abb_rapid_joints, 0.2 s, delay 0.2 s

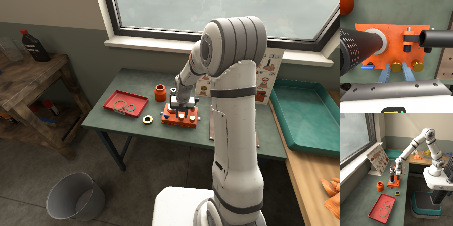R joints -16 31 112 -1 37 -164, 535 133 56, 0 -1 -100, 0 -100 1, 33. Torso joints 488. Base. Camera 1 156 684, 65 5 -75, 8 -100 0
MoveAbsJ [-15.9,30.9,111.7,-0.6,37.3,-163.7], vmax, fine, tool0;
g_MoveTo 33.5;
Set_torso [487.9];
Set_base [0.0,0.0,0.0];

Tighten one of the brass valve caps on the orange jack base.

MoveAbsJ [-15.7,30.9,111.6,-0.1,37.4,-136.5], vmax, fine, tool0;
g_MoveTo 16.8;
